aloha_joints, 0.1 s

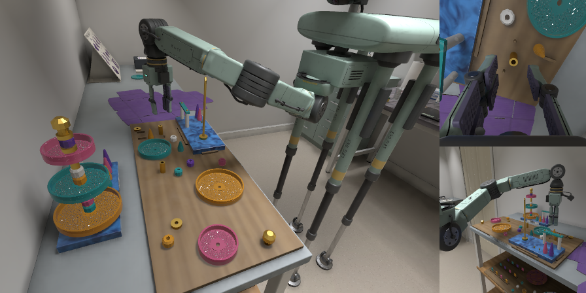R joints -27 110 80 85 70 101 8, 735 -175 127, -1 -1 -100, 94 35 -1, 38. Torso joints 596. Base. Camera 836 596 450, -35 -77 -53, -93 37 7
[-0.469, 1.922, 1.401, 1.485, 1.218, 1.758, 0.132, 0.32, 0.596, 0.000, 0.000, 0.000]

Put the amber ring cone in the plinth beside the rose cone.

[-0.452, 1.880, 1.456, 1.403, 1.282, 1.731, 0.216, 0.32, 0.596, 0.000, 0.000, 0.000]
